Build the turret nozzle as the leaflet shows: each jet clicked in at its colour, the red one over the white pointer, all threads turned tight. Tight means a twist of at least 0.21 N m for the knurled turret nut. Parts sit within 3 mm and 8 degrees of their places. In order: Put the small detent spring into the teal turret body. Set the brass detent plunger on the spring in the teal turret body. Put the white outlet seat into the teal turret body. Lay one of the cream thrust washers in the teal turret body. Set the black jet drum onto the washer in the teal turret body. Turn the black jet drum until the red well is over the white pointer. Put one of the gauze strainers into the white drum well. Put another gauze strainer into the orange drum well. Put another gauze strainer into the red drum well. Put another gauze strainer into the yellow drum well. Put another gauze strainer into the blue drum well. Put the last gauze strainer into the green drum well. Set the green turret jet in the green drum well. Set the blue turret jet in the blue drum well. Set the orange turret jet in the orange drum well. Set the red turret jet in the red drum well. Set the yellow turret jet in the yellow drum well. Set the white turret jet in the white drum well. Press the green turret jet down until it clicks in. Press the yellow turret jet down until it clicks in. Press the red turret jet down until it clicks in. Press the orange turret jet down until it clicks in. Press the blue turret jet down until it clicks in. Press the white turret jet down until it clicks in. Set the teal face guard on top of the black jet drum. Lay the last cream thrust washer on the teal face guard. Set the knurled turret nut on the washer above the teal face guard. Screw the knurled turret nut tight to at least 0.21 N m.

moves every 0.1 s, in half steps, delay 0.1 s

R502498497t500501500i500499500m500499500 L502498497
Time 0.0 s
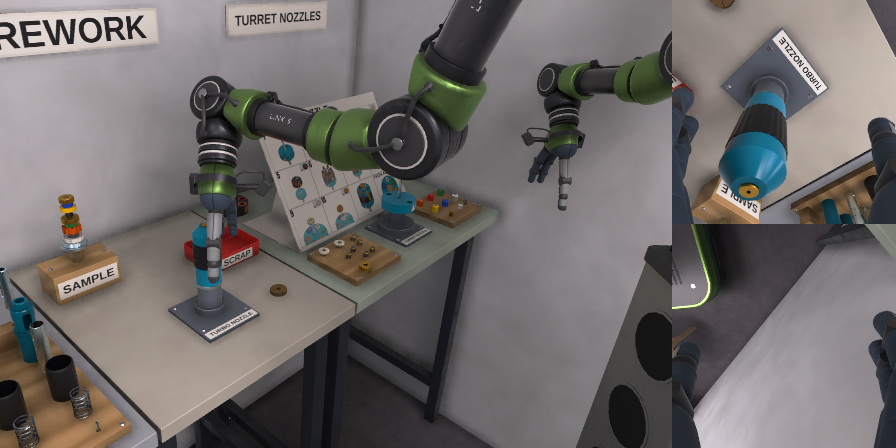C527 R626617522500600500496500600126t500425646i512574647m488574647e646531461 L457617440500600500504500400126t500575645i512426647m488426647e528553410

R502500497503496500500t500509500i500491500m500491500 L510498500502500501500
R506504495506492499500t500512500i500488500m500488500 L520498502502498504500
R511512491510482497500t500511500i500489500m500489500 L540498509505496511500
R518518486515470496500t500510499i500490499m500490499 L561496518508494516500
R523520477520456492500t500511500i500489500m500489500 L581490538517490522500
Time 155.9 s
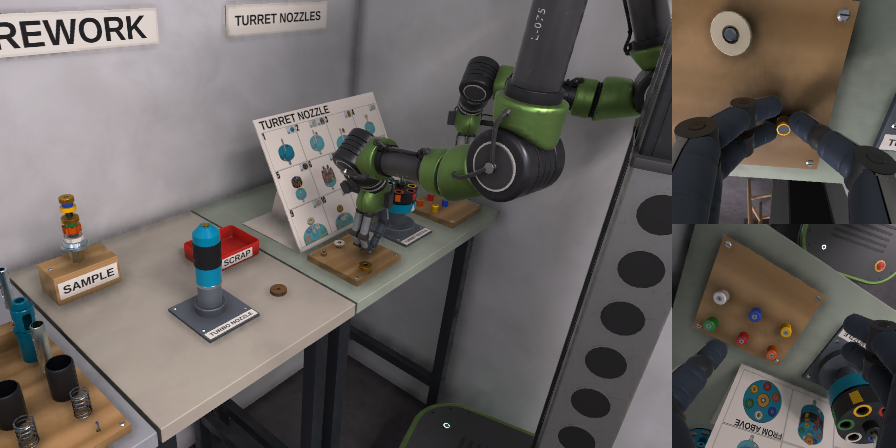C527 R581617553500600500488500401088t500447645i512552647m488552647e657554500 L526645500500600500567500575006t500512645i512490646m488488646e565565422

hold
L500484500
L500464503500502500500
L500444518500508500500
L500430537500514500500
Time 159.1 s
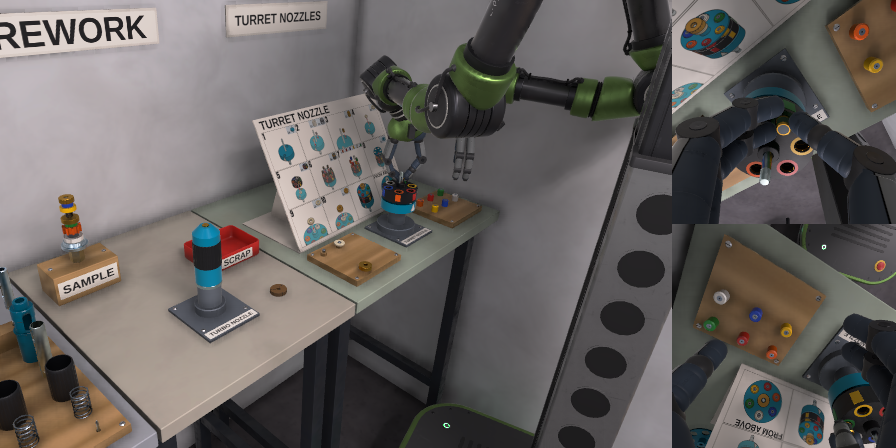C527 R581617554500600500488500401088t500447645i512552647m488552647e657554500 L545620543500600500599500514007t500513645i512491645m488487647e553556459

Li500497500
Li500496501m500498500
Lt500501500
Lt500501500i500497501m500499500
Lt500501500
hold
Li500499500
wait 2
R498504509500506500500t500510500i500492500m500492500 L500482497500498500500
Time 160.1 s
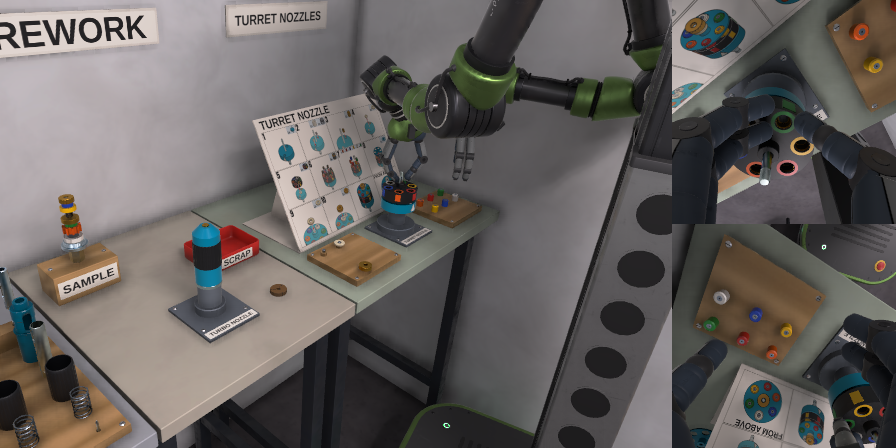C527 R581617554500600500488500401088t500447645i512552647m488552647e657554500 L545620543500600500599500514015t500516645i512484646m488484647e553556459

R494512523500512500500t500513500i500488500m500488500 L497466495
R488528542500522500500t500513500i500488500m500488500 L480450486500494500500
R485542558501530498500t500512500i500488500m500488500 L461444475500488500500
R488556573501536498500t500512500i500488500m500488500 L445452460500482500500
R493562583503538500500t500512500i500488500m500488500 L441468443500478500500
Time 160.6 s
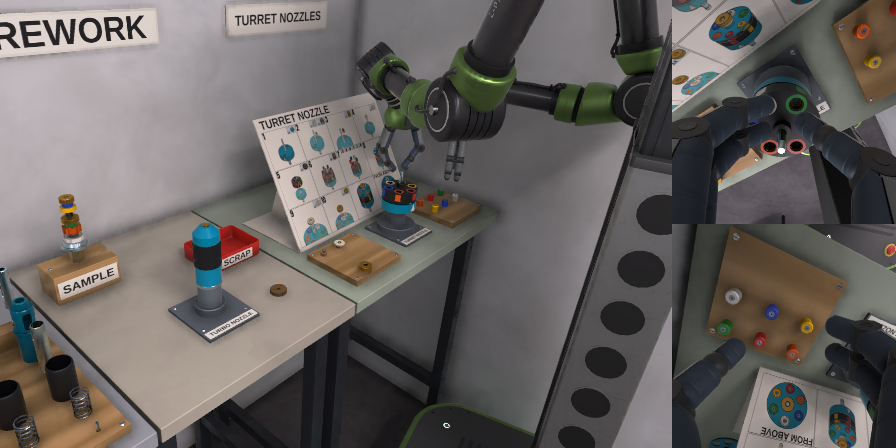C527 R579623562500600499474499403057t500463645i512537647m488537647e649557499 L541612541500600500598500519015t500516645i512484646m488484647e553557457

R499564585503538500500t500512500i500488500m500488500 L448492422499474502500
R505558582503536500500t500511500i500488500m500488500 L457516404499474502500
R507546566500528500500t500502500i500498500m500498500 L469536393499474502500
R507534548500520500500t500506498i500494498m500495498 L476548389500476500500
R504518527t500501500i500499500m500499500 L483556387500476500500
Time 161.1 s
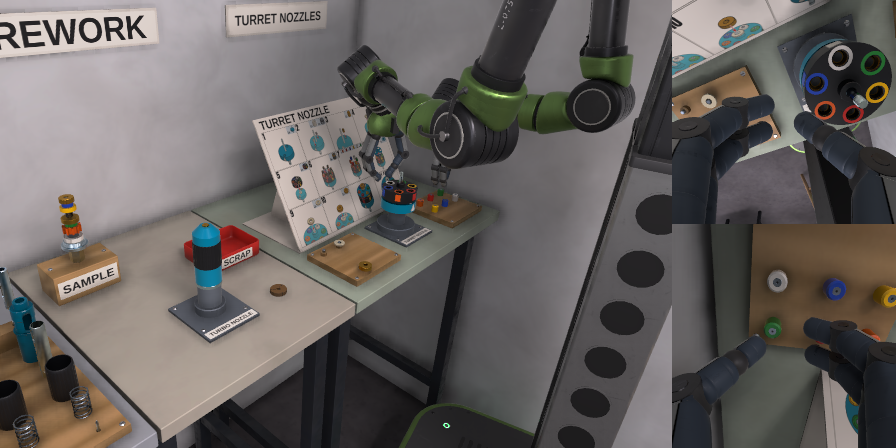C527 R579636580500600499449499414029t500478645i512523646m488523646e630563505 L531615520500600500592500538015t500516645i512484646m488484647e556563437

Rt500506499i500494499m500495499 L487560388500478500500
R502500501503502500500t500509497i500492498m500492498 L490560393499478502500
Rt500499500i500500501m500501500 L492558400499480502500
Rt500502500i500498500m500498500 L494546420499484502500
R501500498500500500500t500495503i500502502m500502502 L497534441500490500500
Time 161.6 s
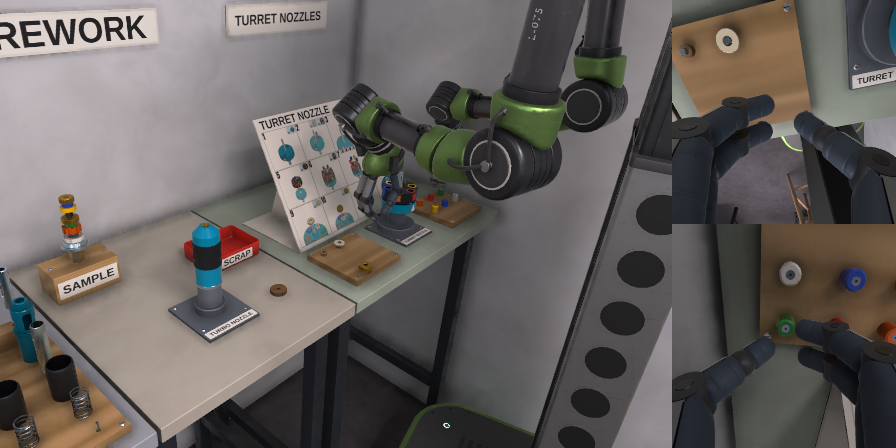C527 R579637582500600500447500415019t500483644i512518646m488519645e629563506 L528627498500600500585500553015t500516645i512484646m488484647e566565420

Rt500501500i500498499m500498500 L498518467500494500500
Rt500497501i500501500m500500501
Ri500501500 L501502496
hold
L501500498
R501500498
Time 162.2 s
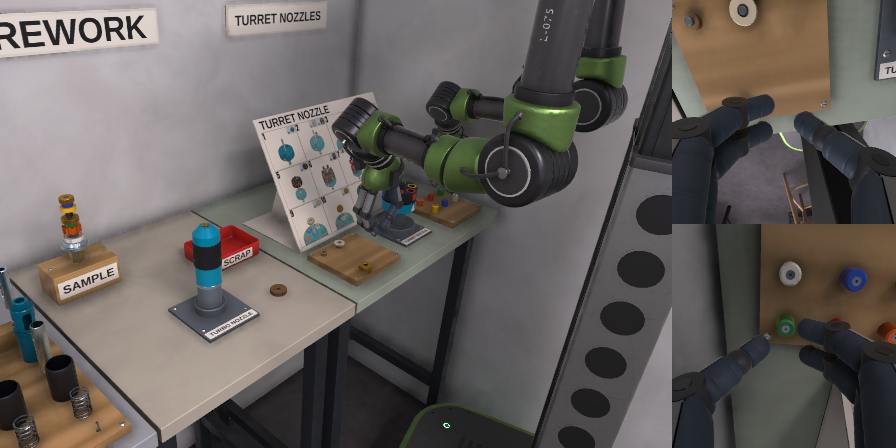C527 R579638582500600500447500415021t500480645i512519646m488519647e629563506 L528630494500600500584500555015t500516645i512484646m488484647e568565418

R503510497
R504520495
R504528495
R503530497
R503528497
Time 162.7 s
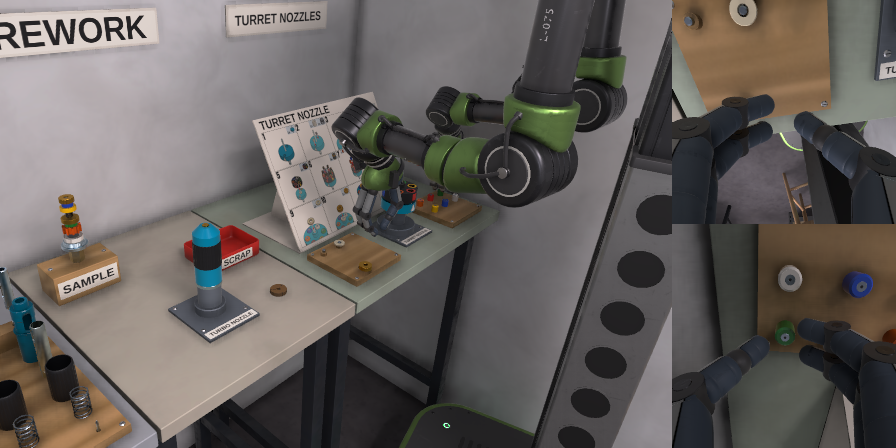C527 R580642581500600500447500415021t500480645i512519646m488519647e629563507 L528630494500600500584500555015t500516645i512484646m488484647e568565418

R501520498
hold
R501504498
hold
Rt500504500i500496500m500495500
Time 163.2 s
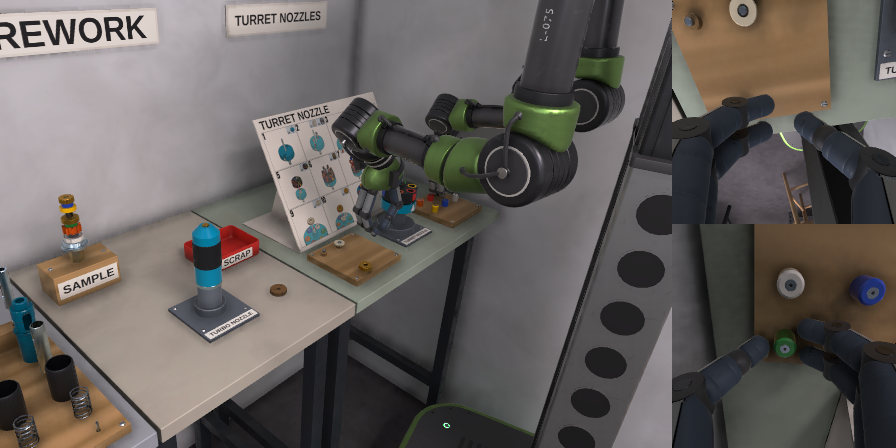C527 R580645581500600500447500415021t500480645i512519646m488519647e628564507 L528630494500600500584500555015t500516645i512484646m488484647e568565418

hold
Rt500504500i500495500m500494500
Rt500504500i500495500m500495500
Rt500501500i500499500m500499500
Rt500504499i500498499m500497499
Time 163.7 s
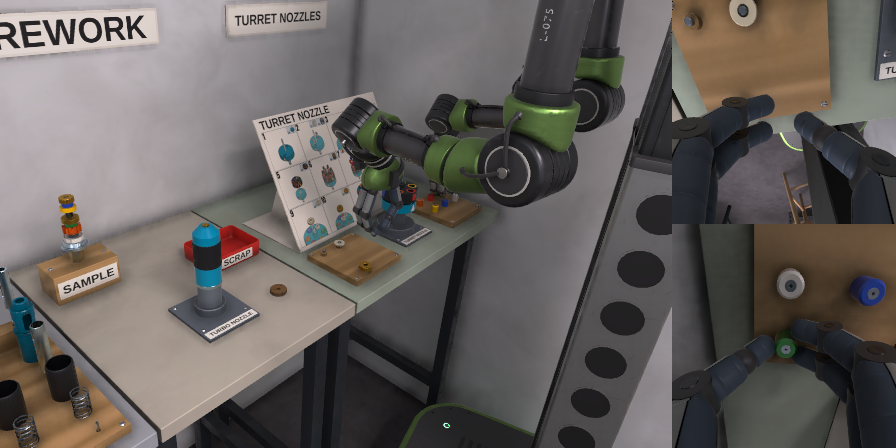C527 R580645581500600500447500415011t500485645i512513646m488513647e628564507 L528630494500600500584500555015t500516645i512484646m488484647e568565418

Rt500503499
Rm500497499
Rm500497499
Ri500499500
hold
Rt500503499
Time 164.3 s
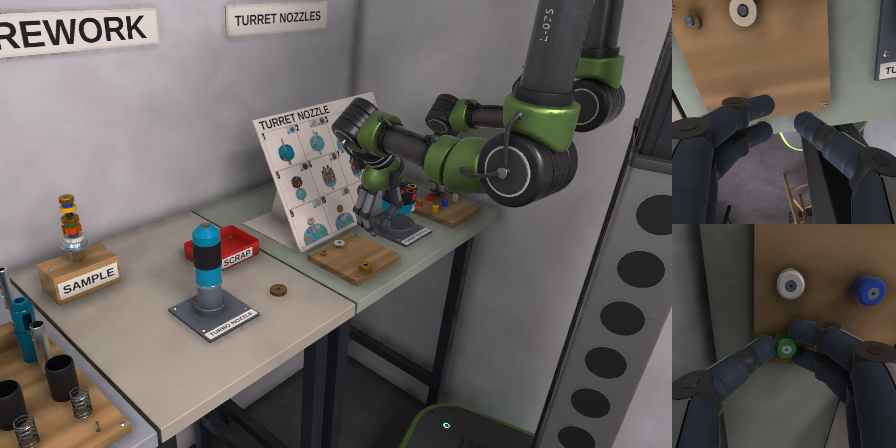C527 R580645581500600500447500415009t500486645i512512646m488512647e628564507 L528630494500600500584500555015t500516645i512484646m488484647e568565418

R501496498i500498500m500497499
R501482498
R501466498i500498499
R497450495500498500500m500496499
R490440487500496500500t500503499
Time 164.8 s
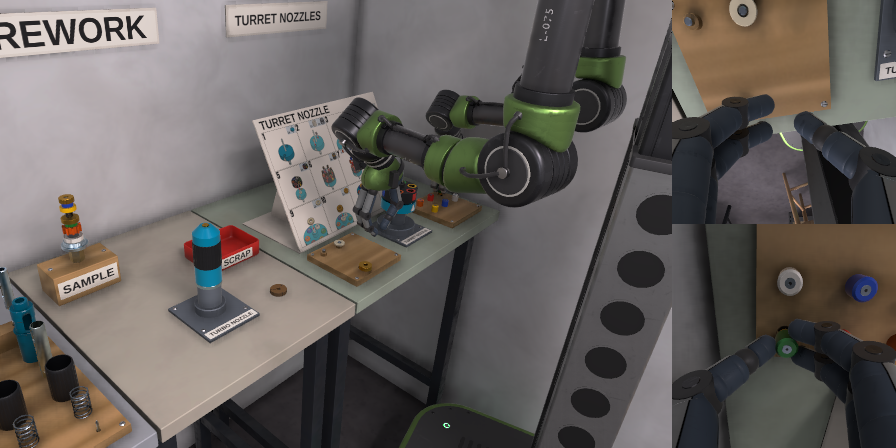C527 R579640581500600500448500415009t500486645i512512646m488512647e629563506 L528630494500600500584500555015t500516645i512484646m488484647e568565418

R474434468500492500500
R457432451500488500500
R442432436500482500500t500504499
R434434426500480500500i500498499
R429438420499478502500m500496498
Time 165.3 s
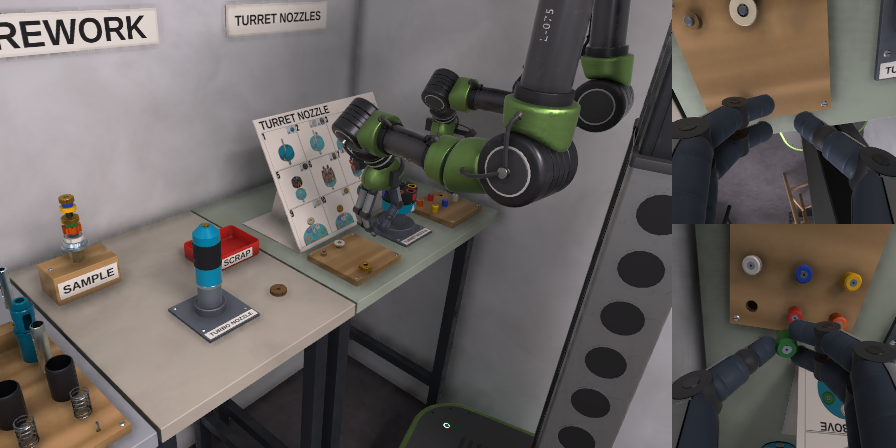C527 R571627572500600501455501411008t500486645i512512646m488512647e633563506 L528630494500600500584500555015t500516645i512484646m488484647e568565418

R429442417497478500500i500497499
R426448414497478500500
R425456412497478500500
R427468413499478502500
R431478417499480502500
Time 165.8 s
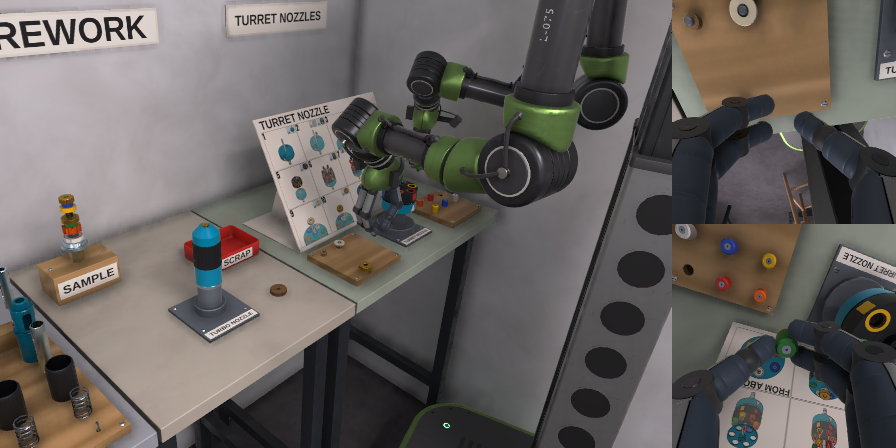C527 R554615552500600500472501404008t500486645i512512646m488512646e633563515 L528630494500600500584500555015t500516645i512484646m488484647e568565418

R444488430500484500500
R460494448498490499500
R477496471
R492498485499498502500
R499500494499498502500
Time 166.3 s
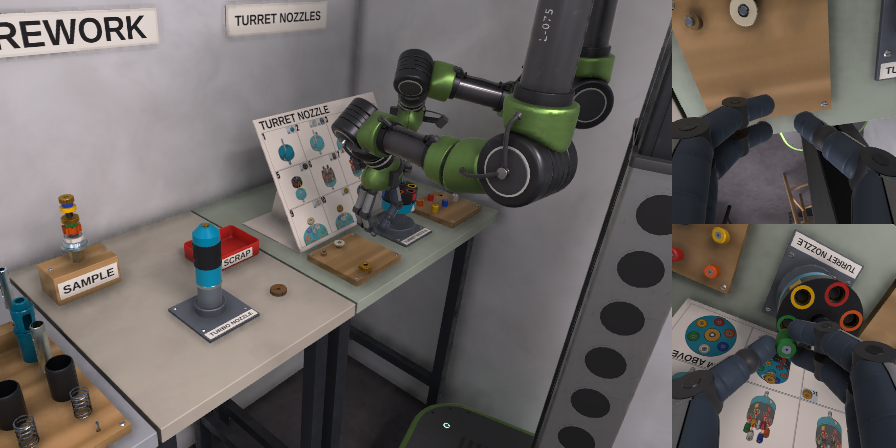C527 R546614542500600500479501402008t500486645i512512646m488512646e628564517 L528630494500600500584500555015t500516645i512484646m488484647e568565418

R501500498
hold
R502502501
R502514501
R503526503
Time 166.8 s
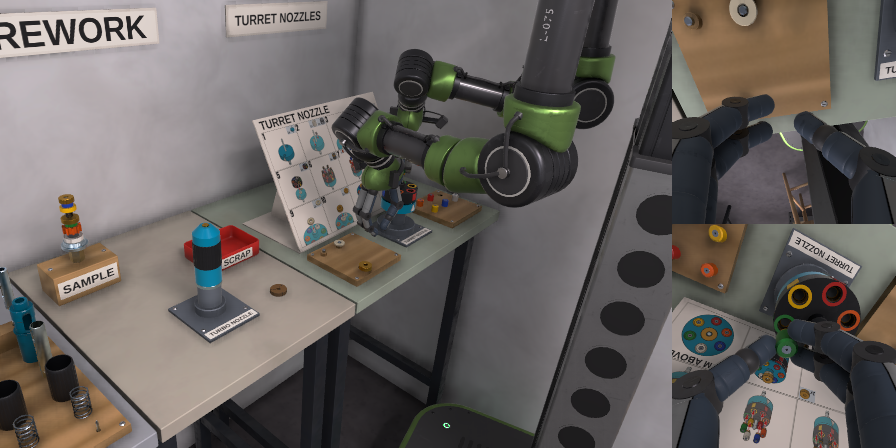C527 R546614542500600500480500402008t500486645i512512646m488512646e628564517 L528630494500600500584500555015t500516645i512484646m488484647e568565418

R504530501
R503524500t500503499i500498500m500497499
R504516498t500501500i500499500m500499500
Rt500499500i500501500m500501500
Rt500498500i500502500m500502500
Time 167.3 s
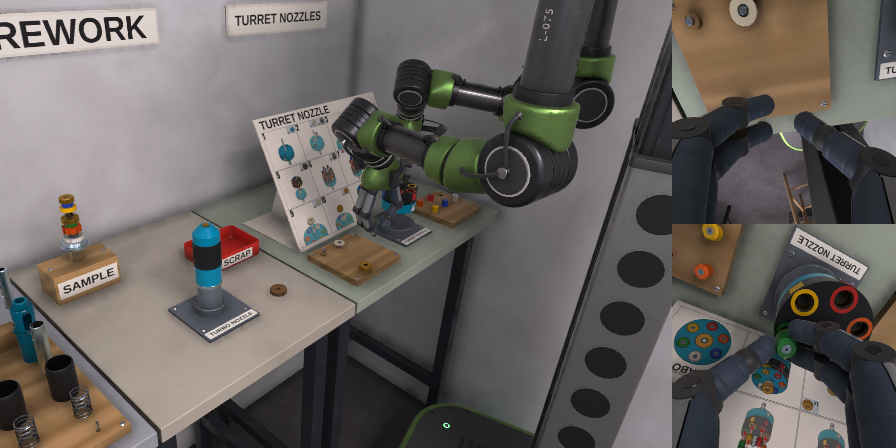C527 R546619542500600500480500402009t500486645i512512646m488512647e628564517 L528630494500600500584500555015t500516645i512484646m488484647e568565418

Rt500498500i500503500m500503500
Rt500498500
Rt500499500
Ri500502500
Rm500502500
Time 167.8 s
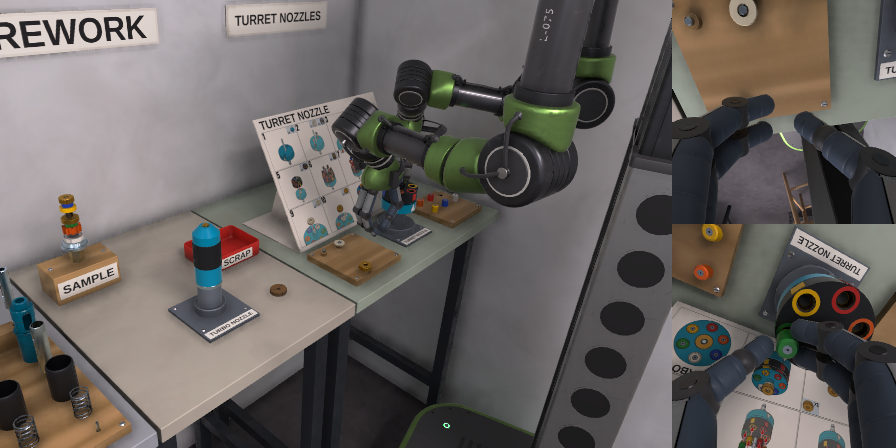C527 R546619542500600500480500402013t500483645i512514646m488514646e628564517 L528630494500600500584500555015t500516645i512484646m488484647e568565418

Ri500502500m500502500
Rm500502500
Rm500502501
Rm500502501
Rm500502501
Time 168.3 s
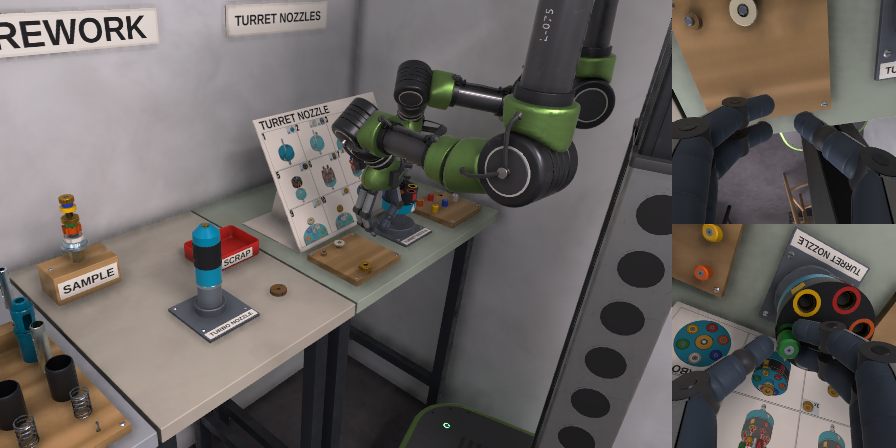C527 R546619542500600500480500402014t500483645i512515646m488515646e628564517 L528630494500600500584500555015t500516645i512484646m488484647e568565418

hold
hold
R500496497
hold
R500496497
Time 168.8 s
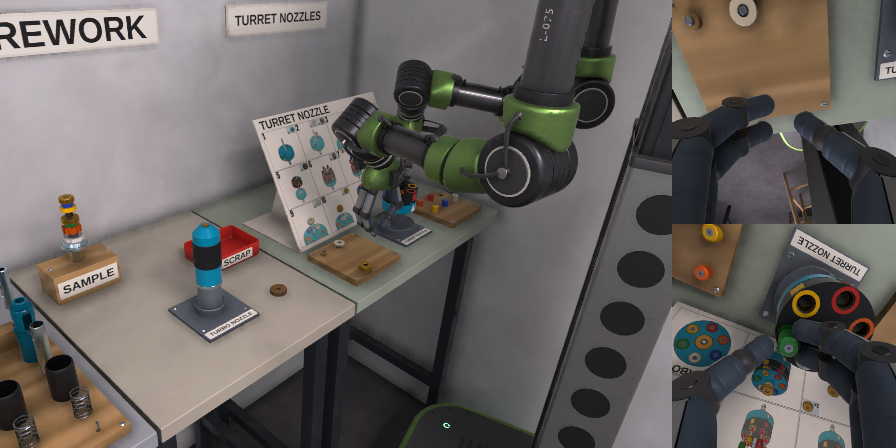C527 R546619542500600500480500402014t500483645i512515646m488515647e628564517 L528630494500600500584500555015t500516645i512484646m488484647e568565418

R500496497t500502500i500502501m500499500
Rt500504500i500498501m500496500
Rt500504500i500497501
Ri500496501
Rt500502499i500500499m500498499
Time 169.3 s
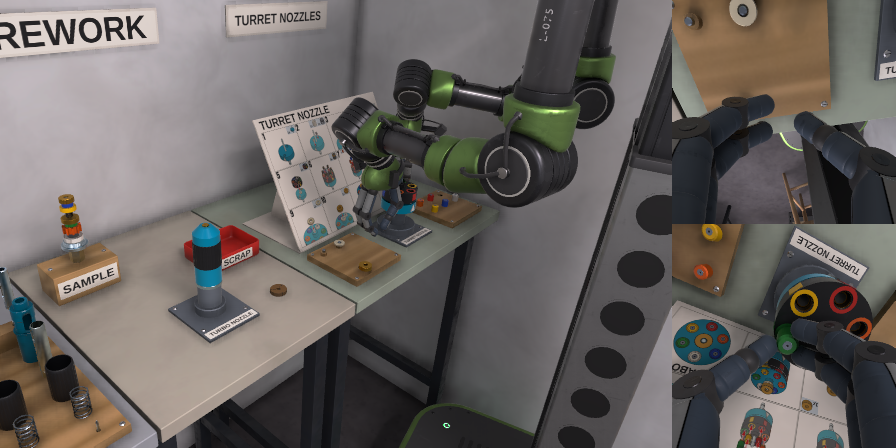C527 R546619542500600500480500402010t500486646i512514647m488512647e628564517 L528630494500600500584500555015t500516645i512484646m488484647e568565418

Rt500505497i500498498m500497498
Rt500505498
Rt500505498i500497499m500496499
Ri500496499
hold
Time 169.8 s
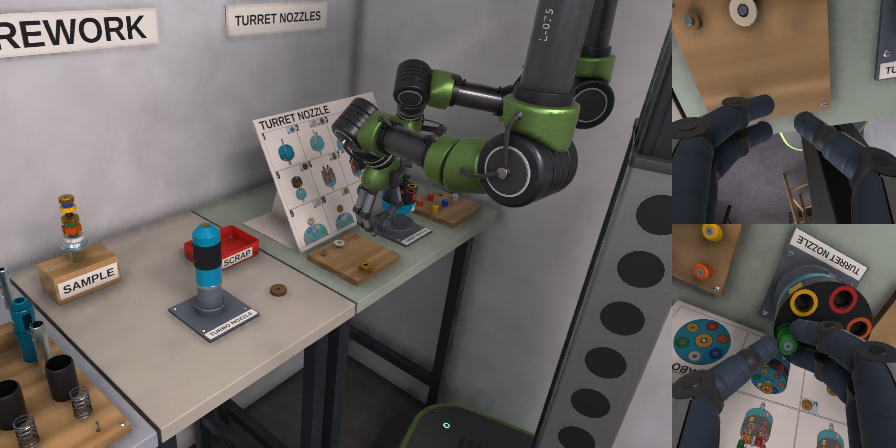C527 R546619542500600500480500402008t500488645i512513646m488512646e628564517 L528630494500600500584500555015t500516645i512484646m488484647e568565418

hold
hold
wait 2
R501488498
R501476498
R501466498
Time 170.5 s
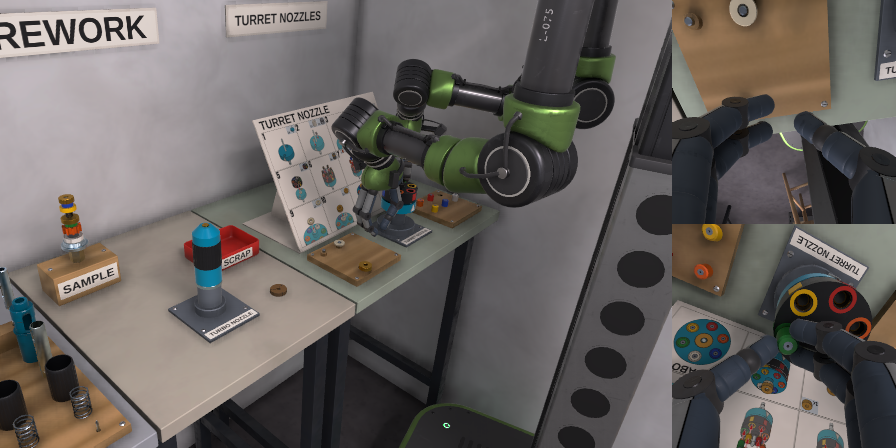C527 R546618542500600500480500402007t500488645i512513646m488511647e628564517 L528630494500600500584500555015t500516645i512484646m488484647e568565418

R501466498
Rt500503499i500498499m500497499
R503494500t500503500
hold
hold
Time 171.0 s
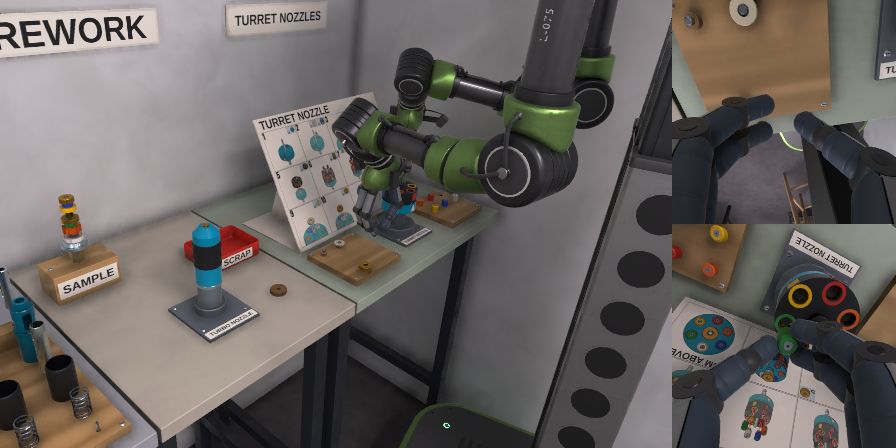C527 R546613542500600500480500402008t500487645i512513646m488511647e628564517 L528630494500600500584500555015t500516645i512484646m488484647e568565418

R501502498
hold
R501500498
R501500498
R502512501
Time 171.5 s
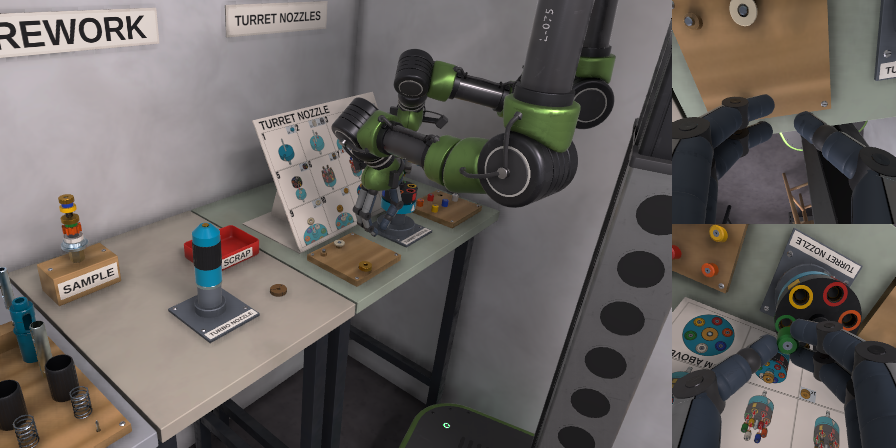C527 R546614542500600500480500402008t500487646i512513646m488511647e628564517 L528630494500600500584500555015t500516645i512484646m488484647e568565418

R502524504
R503528503
R502524501
R501516498
hold
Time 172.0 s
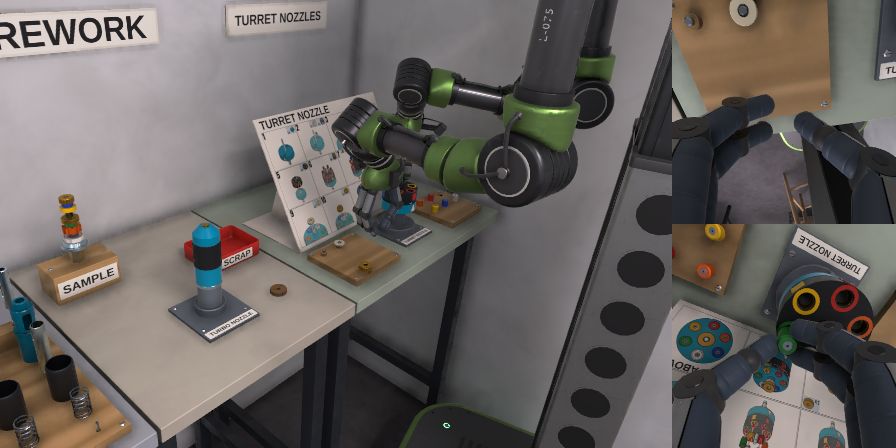C527 R546619542500600500480500402008t500487646i512513646m488511647e628564517 L528630494500600500584500555015t500516645i512484646m488484647e568565418

R500504497
R498504499i500498500m500498499
R498504499t500501500i500499500m500499500
Rt500499500i500501500m500501500
Rt500498500i500503500m500502500
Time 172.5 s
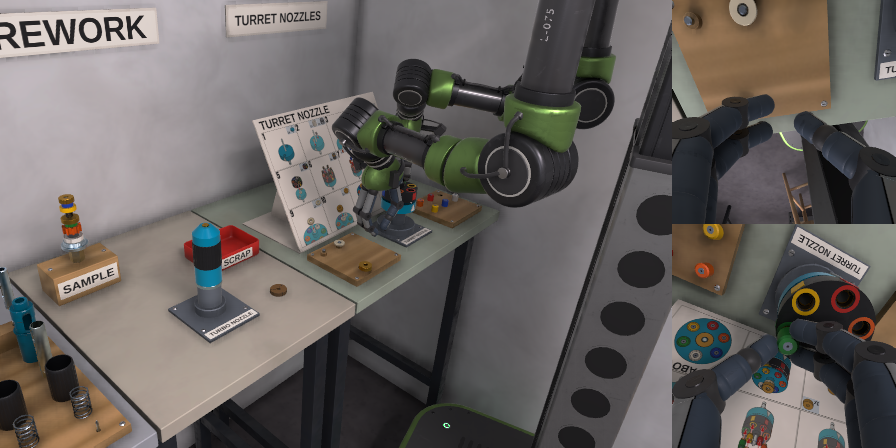C527 R545619542500600500480500402008t500487646i512513646m488512647e628564517 L528630494500600500584500555015t500516645i512484646m488484647e568565418

Rt500496500i500504500m500504500
Rt500497500
Ri500503500
Ri500503500m500502500
hold
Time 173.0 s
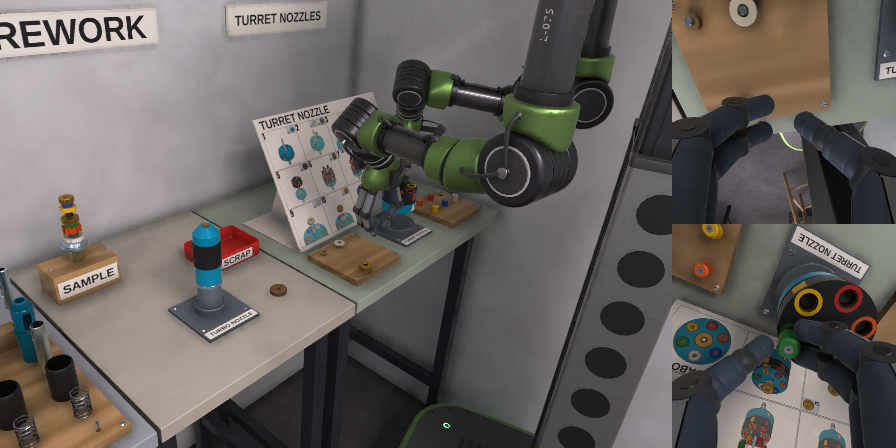C527 R545619542500600500480500402015t500483646i512516645m488515646e628564517 L528630494500600500584500555015t500516645i512484646m488484647e568565418

Ri500503501
Rm500502501
hold
hold
R501498496
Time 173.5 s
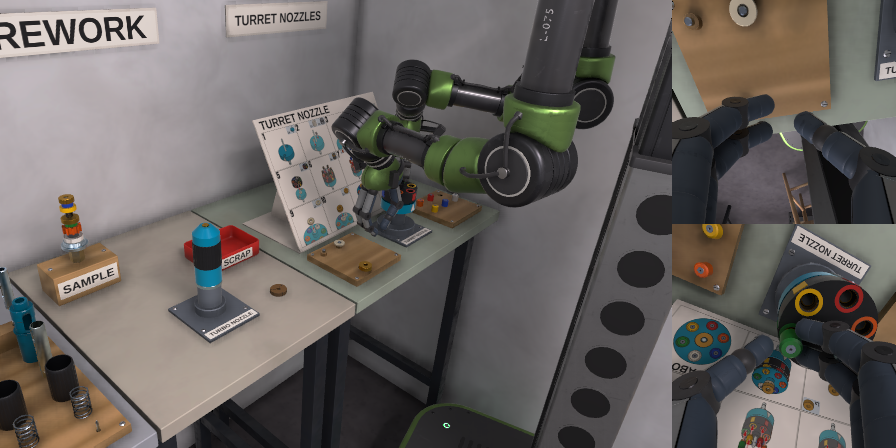C527 R545619542500600500480500402016t500483646i512517646m488516647e628564517 L528630494500600500584500555015t500516645i512484646m488484647e568565418

R502496494m500501500
R502496494
hold
hold
R503498497
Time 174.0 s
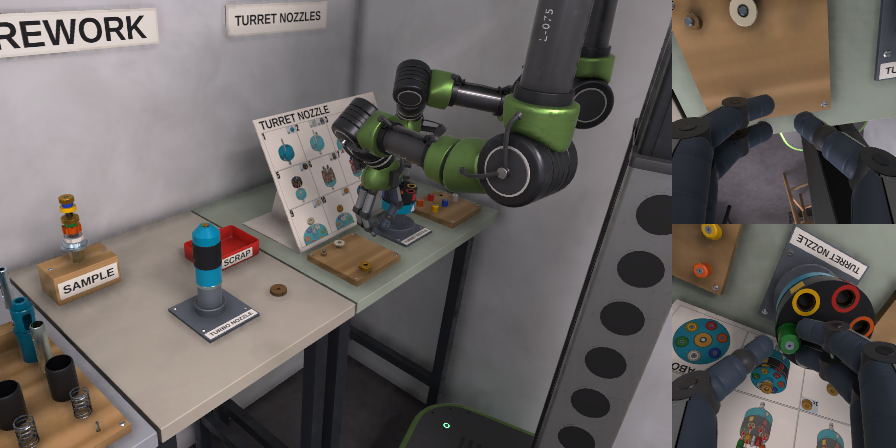C527 R545619542500600500480500402017t500483646i512518646m488516647e628564517 L528630494500600500584500555015t500516645i512484646m488484647e568565418

Rt500505500i500498501m500496500
Ri500496501m500495500
Ri500496500
Rt500501500i500494500
Rt500504498i500497499m500497499
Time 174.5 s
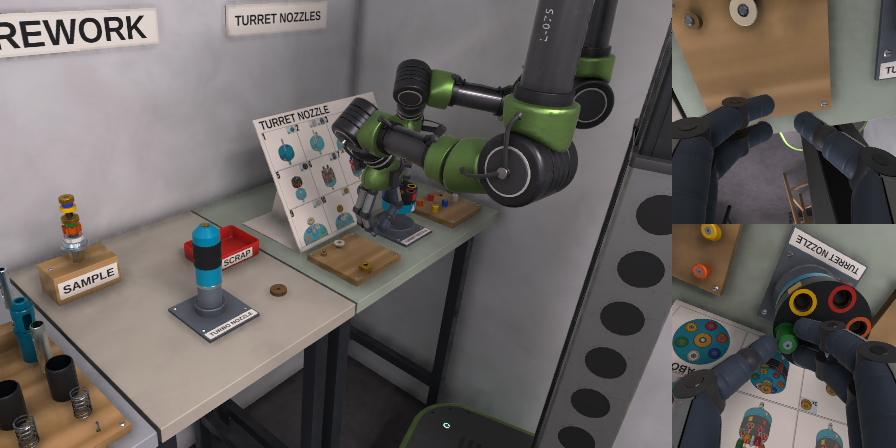C527 R545619542500600500480500402011t500487646i512516647m488513647e628564517 L528630494500600500584500555015t500516645i512484646m488484647e568565418

Rt500506497i500496498m500496498
hold
Rt500506498i500496498m500495498
Rt500504499i500497499m500496499
hold
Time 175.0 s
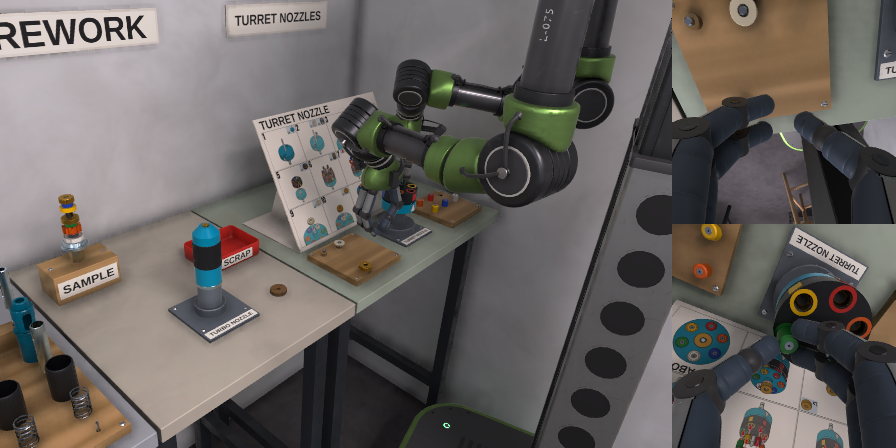C527 R545619542500600500480500402008t500488645i512514646m488512647e628564517 L528630494500600500584500555015t500516645i512484646m488484647e568565418

hold
R501488498
R501476498
R501466498
R501464498
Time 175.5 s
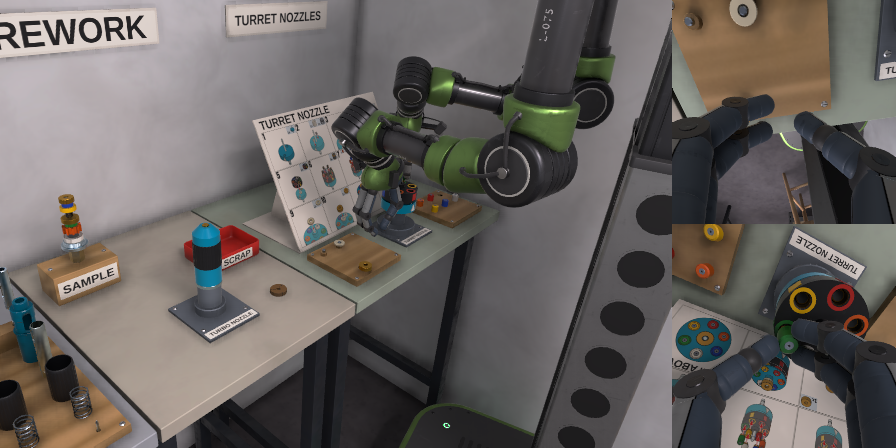C527 R545616542500600500480500402008t500488645i512514646m488512647e628564517 L528630494500600500584500555015t500516645i512484646m488484647e568565418

hold
R503494500
R503504500
hold
hold
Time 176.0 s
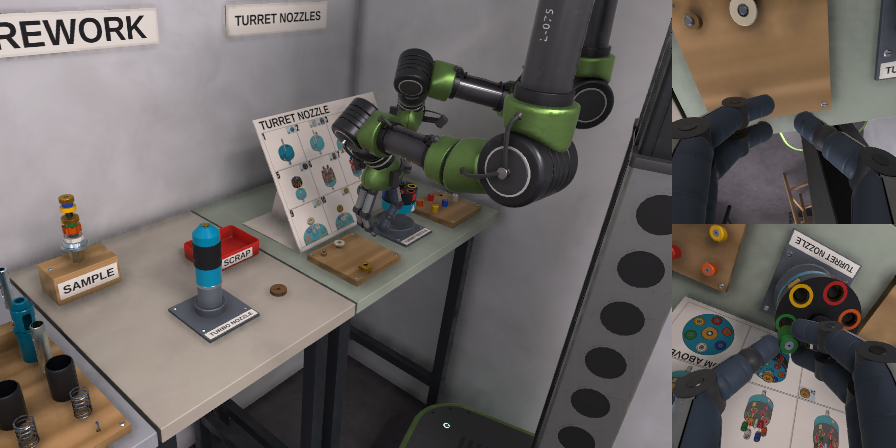C527 R546614542500600500480500402008t500488645i512514646m488512647e628564517 L528630494500600500584500555015t500516645i512484646m488484647e568565418

hold
R501514498
R502526501
R502532501
R502526501t500503499i500499500m500497499
R501516498t500501500m500499500
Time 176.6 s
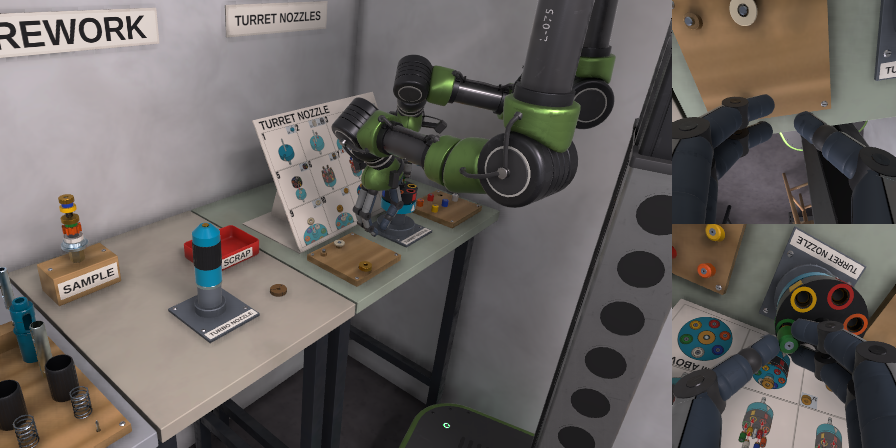C527 R546617542500600500480500402008t500488645i512514646m488512647e628564517 L528630494500600500584500555015t500516645i512484646m488484647e568565418

Rt500499500i500501500m500501500
Rt500498500i500502500m500502500
Rt500497500i500504500m500504500
hold
hold
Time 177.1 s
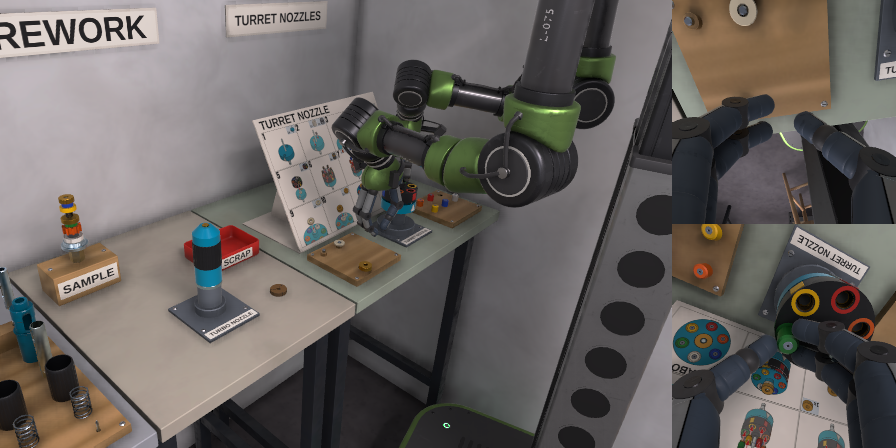C527 R546619542500600500480500402011t500486646i512515646m488513647e628564517 L528630494500600500584500555015t500516645i512484646m488484647e568565418

Ri500503500m500503500
hold
Ri500503500m500503500
hold
Ri500502501
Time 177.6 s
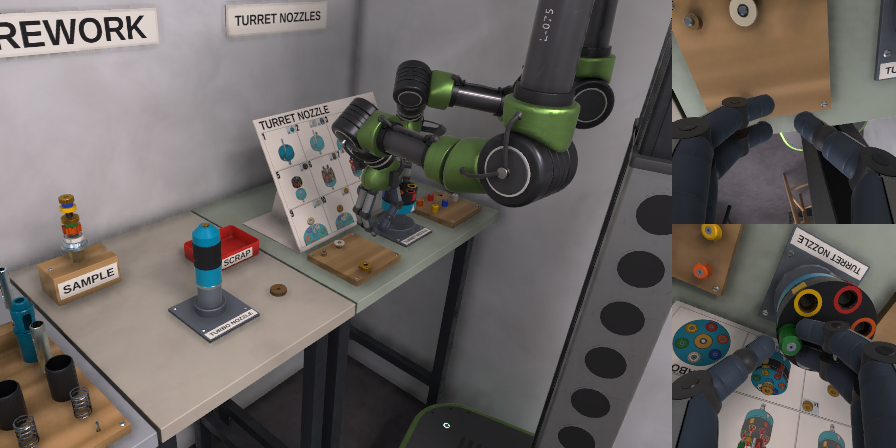C527 R546619542500600500480500402016t500484646i512519646m488517647e628564517 L528630494500600500584500555015t500516645i512484646m488484647e568565418

Ri500502501m500502501
Rm500502501
R501496498
R501484498
R503468500t500496500i500504501m500505501
R510460503500504500500i500505501
R524462512500506500500i500505500m500504500
R548480527500512500500i500499500m500500499
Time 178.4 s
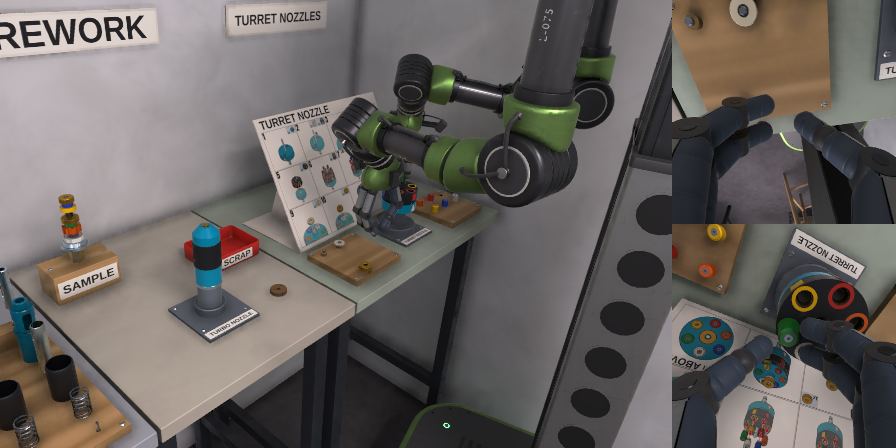C527 R546614543500600500479500402023t500481646i512522647m488521648e629564517 L528630494500600500584500555015t500516645i512484646m488484647e568565418

R570502541500518500500i500496499m500498499
R584528552500522500500t500499500
R592550556500524500500
R592570556503526500500i500499500
R587580552503526500500
